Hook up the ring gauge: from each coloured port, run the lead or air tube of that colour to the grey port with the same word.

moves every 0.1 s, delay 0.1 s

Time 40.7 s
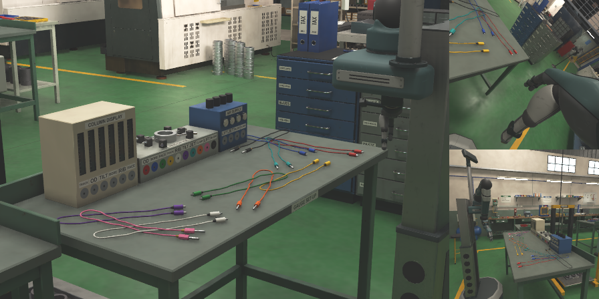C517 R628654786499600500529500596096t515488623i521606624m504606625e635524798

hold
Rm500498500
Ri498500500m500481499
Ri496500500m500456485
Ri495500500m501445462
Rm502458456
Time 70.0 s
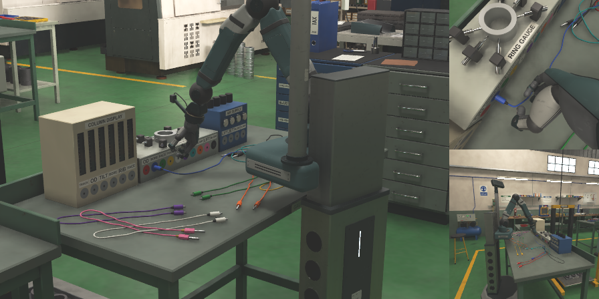C517 R460672812442573463537563568014t517527606i518567607m506544574e528547786

R518487529503469487500
R518490529501468488500
R518493528499468489500
R519495526498468490500
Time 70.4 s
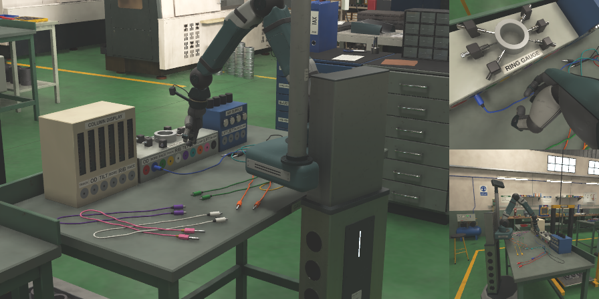C517 R469667824477582447513556582014t517526606i518567607m506544574e533546790

R519498524497468491500
R519500522495468492500
R520501521494467493500
R520502519493467494500
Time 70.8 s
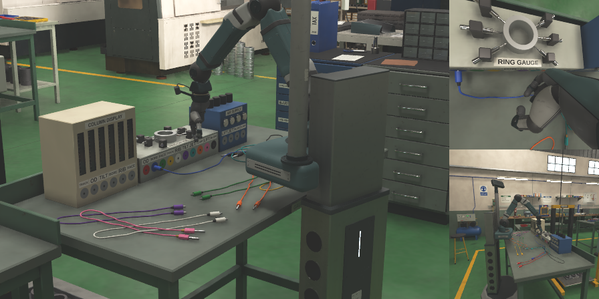C517 R479666833515579441482561577014t517526606i518567607m506544574e531549797

R520502517492468496500
R520503516492468497500
R520503514491468498500
R520502513490468498500
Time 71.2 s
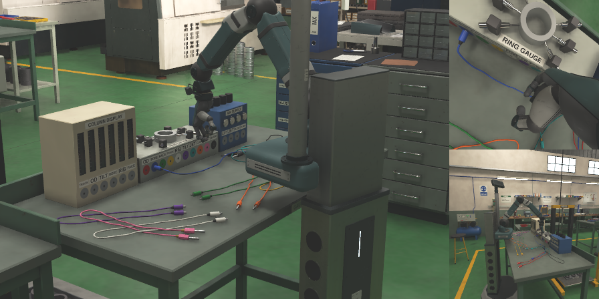C517 R489666841547571447453571553014t517526606i518567607m506544574e529553805

R521502512489468499500
R522503511488469500500
R522502510487469501500
R523502509487469503500
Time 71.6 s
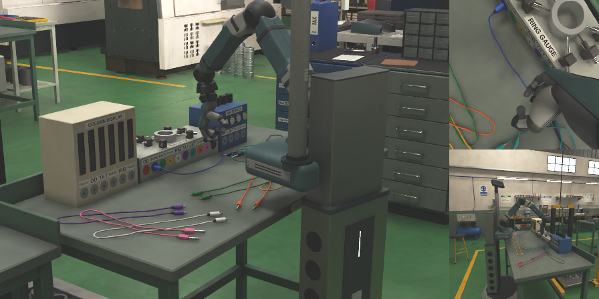C517 R500667847569563464438577514014t517526606i518567607m506544574e528557811

R523502507487470504500
R524501506486470505500
R524501506485470506500
R524502506484471507500
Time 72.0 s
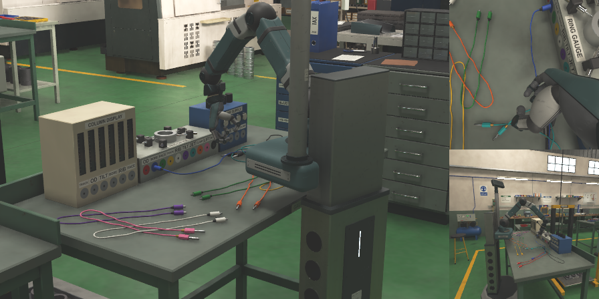C517 R510668851577562485436571469014t517526606i518567607m506544574e529560816

R524503505484472508500
R525504505483473509500
R526505504483474510500
R526507504482474512500
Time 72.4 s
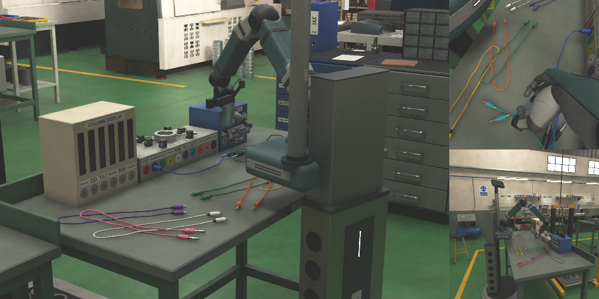C517 R522669854571570499450550430014t517526606i518567607m506544574e532562820

R527509503482475514500
R527511502482477515500
R526516502483478516500
R524523502484480517500
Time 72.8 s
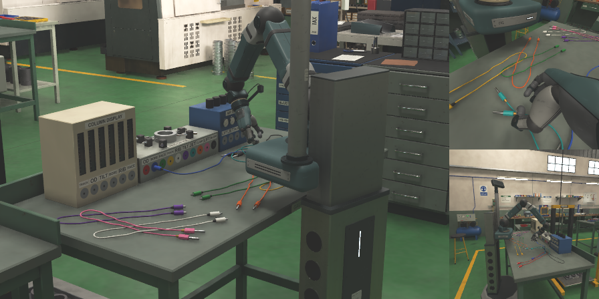C517 R533674856554584501472519406014t517526606i518567607m506544574e537564825

R518528501487485513500
R510530500493492507500
R503523500497497503500
R500510500
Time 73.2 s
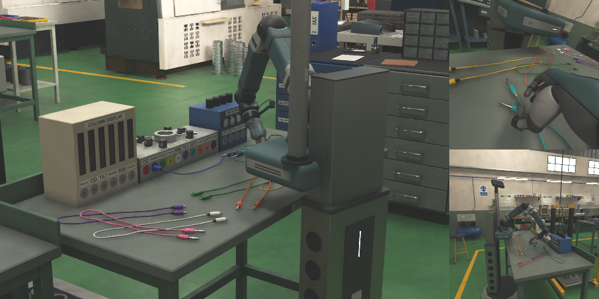C517 R540687856539592495488500401014t517526606i518567607m506544574e540571833

R499502500
hold
hold
hold
hold
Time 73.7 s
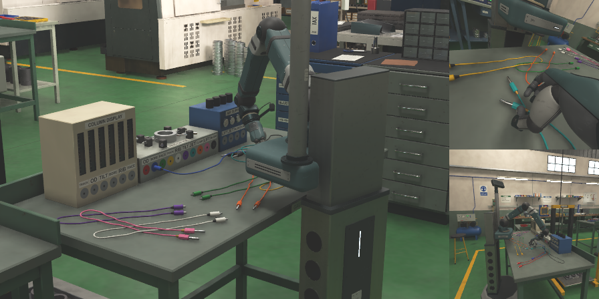C517 R540688856539592495488500401014t517526606i518567607m506544574e539573834

R500500501
hold
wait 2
R500508499
R500516499
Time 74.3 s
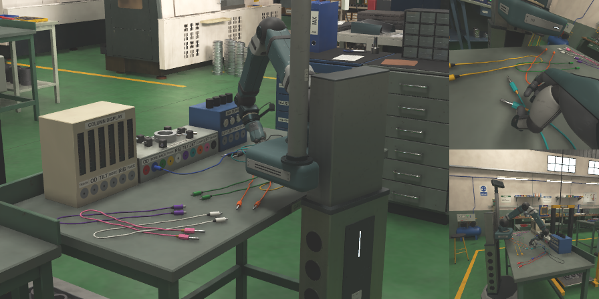C517 R540688857539592495488500401014t517526606i518567607m506544574e539573834

R500519499
R500517500
R500510500
hold
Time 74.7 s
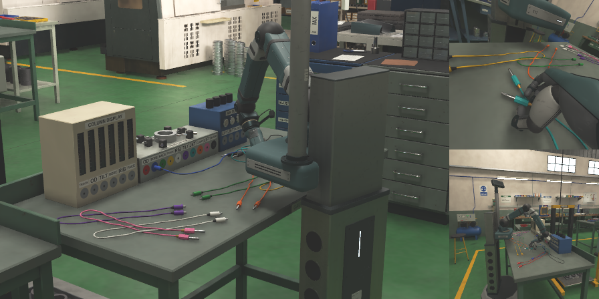C517 R540695856539592495488500401014t517526606i518566607m506544574e538578837

Ri499501502
Rt500500501
Rt500505501i499502502
hold
hold
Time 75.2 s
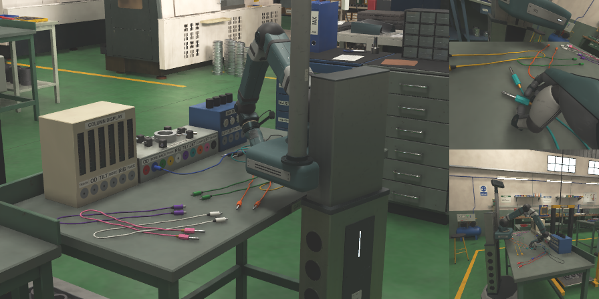C517 R540695856539592495489500401012t518528606i518567606m506544574e538578837

Rt500503500
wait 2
R499503500t500499499i500499501
Rt500507496i501491498m500500498
Rt502516491i503484493m500500497
Rt503522488i504480490m500500497
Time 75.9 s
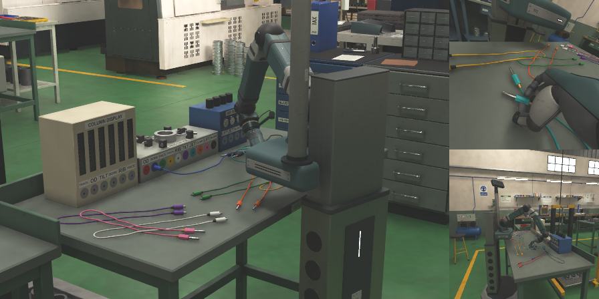C517 R540695856539592495489500401007t518533605i518565605m506544574e538578837

Rt502519490i503483491m500500497
R500501500m500500497
Rt502518490i504482491m500500497
Rt502518489i503481490m500500497
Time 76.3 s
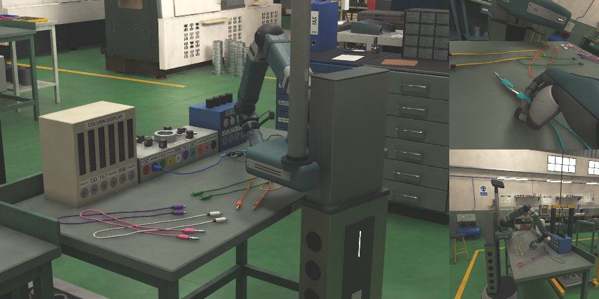C517 R539696856539592496489500401000t519539603i519560605m506544570e538578838

Rm500500497
hold
Rt502519488i504480489m500500497
R500499500
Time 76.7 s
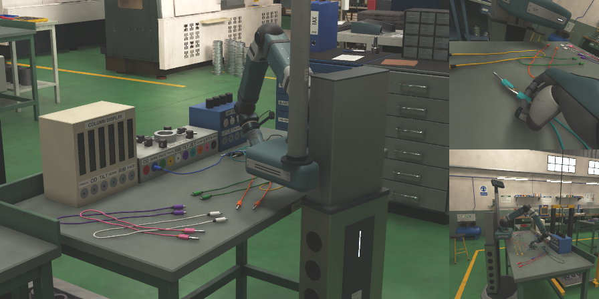C517 R539696856539592495488500401000t519540603i519561605m507544566e538578838

R500487500
R500471500t503519487i505479488m500501498
R499458499502503498500
R499452500505507495500
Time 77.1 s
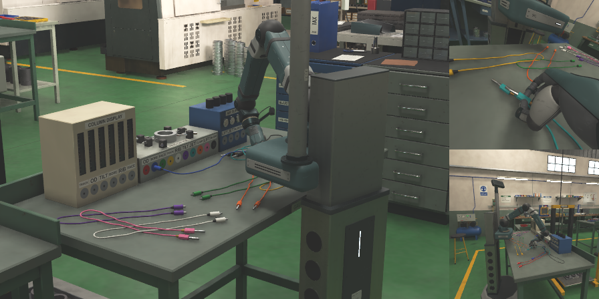C517 R540689857539592496488500401000t518540604i518561606m507544564e539574835

R498450502510513491500
R497452503514519488500
R496459504516523486500
R496467505516526487500
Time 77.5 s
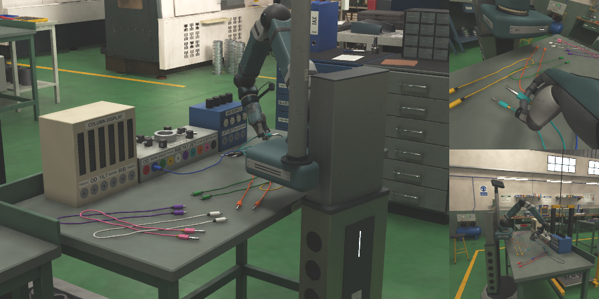C517 R539668857549587500471517406000t518540604i518560607m507545562e543560824

R497477506516527488500
R497485507515528489500
R497492507514529490500
R497497508514530491500
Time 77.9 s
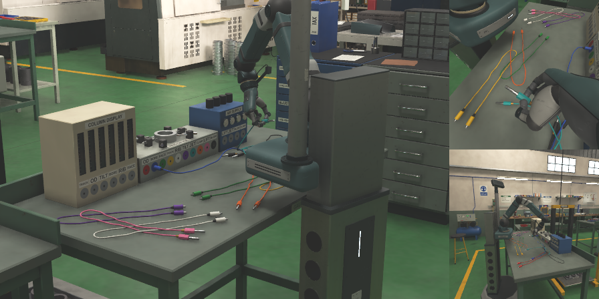C517 R538657860564576497444545430000t518540604i518560607m507545562e545554817

R497499508514530492500
R498500509514530493500
R498500509513531494500
R498500509513531495500
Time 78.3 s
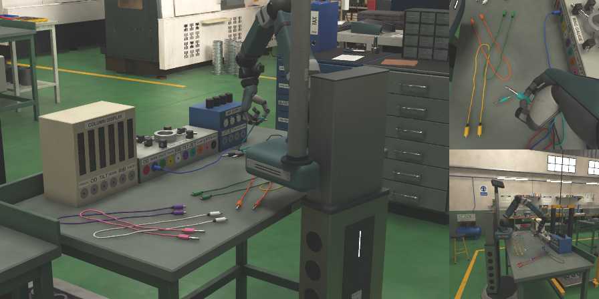C517 R537656862569570482428563471000t518540604i518560607m507545562e547552815

R499500509512531496500
R499500508512532497500
R499500508512532498500
R500499508511532499500
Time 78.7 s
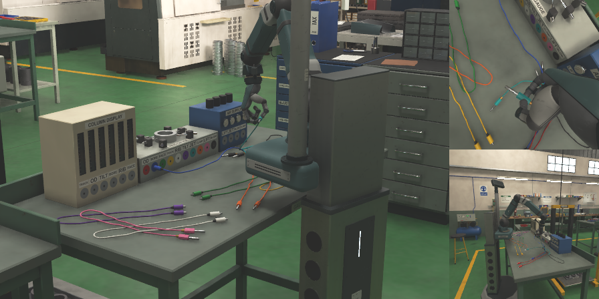C517 R536656866561571463430569518000t518540604i518560607m507545562e549551813

R500499507510532500500
R500499507510532501500
R500499507510532502500
R500498507510532503500
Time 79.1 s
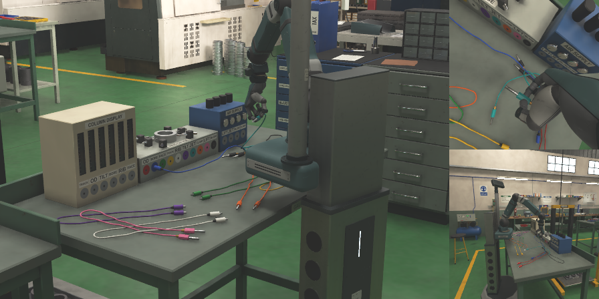C517 R535656868540577450450564558000t518540604i518560607m507545562e552548809

R500499506509532504500
R500500507509533505500
R500503508509533506500
R499507510509532507500
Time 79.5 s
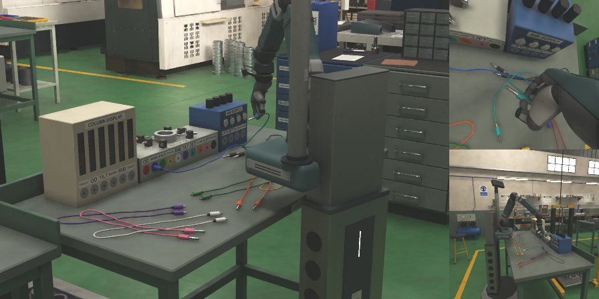C517 R533656871510585449482552584000t518540604i518560607m507545562e555545805

R497513513509531508500
R495519516509531509500
R492527522508530510500
R490535526508529511500
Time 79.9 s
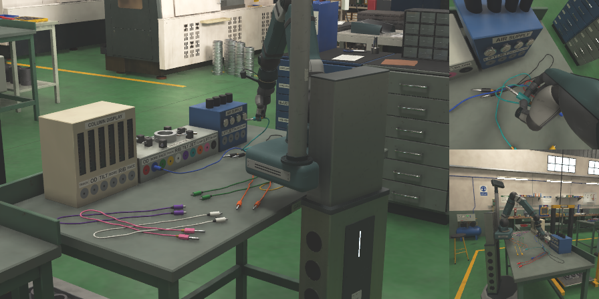C517 R531662877478591463519541589000t518540604i518560607m507545562e556545805

R488539526507525511500
R487539524505519509500
R485534520503511506500
R484529515501505504500
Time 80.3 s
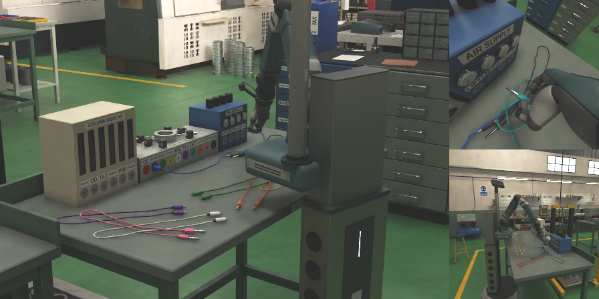C517 R525677889455588484545538581000t518540604i518560607m507545562e552553818

R484520513500502502500
R485512511
R491505506
R497502502500500500500
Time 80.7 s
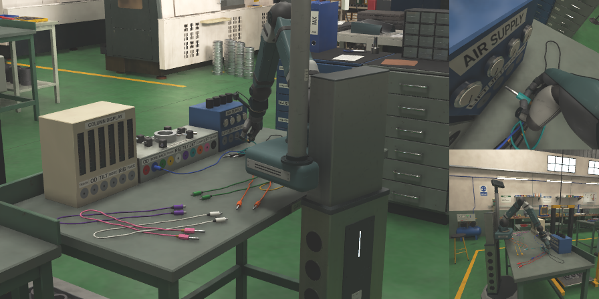C517 R518686895451586486547539579000t518540604i518560607m507545562e547561826

hold
hold
hold
hold
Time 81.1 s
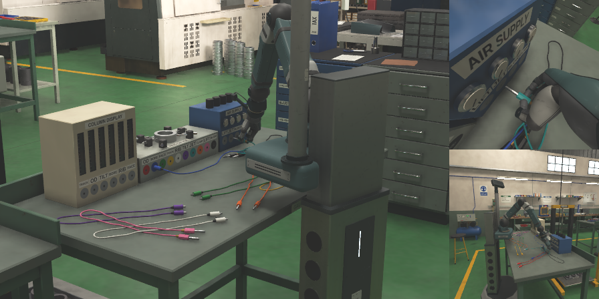C517 R517687896451586486547540579000t518540604i518560607m507545562e547561827

hold
hold
hold
hold
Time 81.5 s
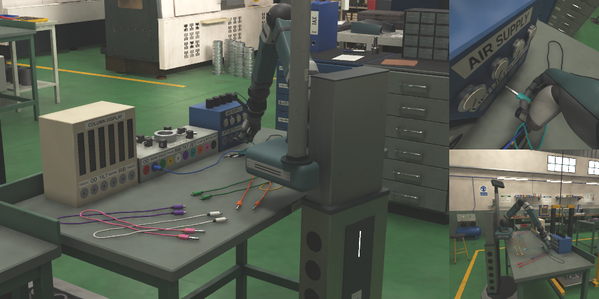C517 R517687896451586486547540579000t518540604i518560607m507545562e547561826

hold
R498500500497500499500
R496499501495501499500
R496500503496501499500
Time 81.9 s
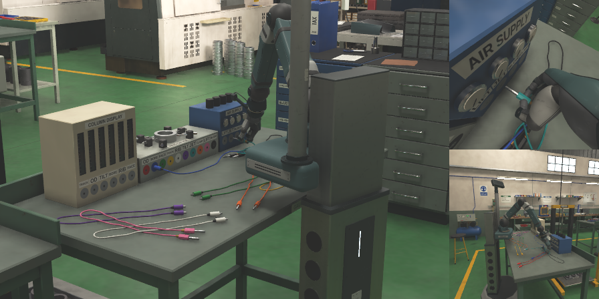C517 R517687896451586485547541578000t518540604i518560607m507545562e547562827

R496500504498501500500
R495500503
R495500503499500500500
R497500502
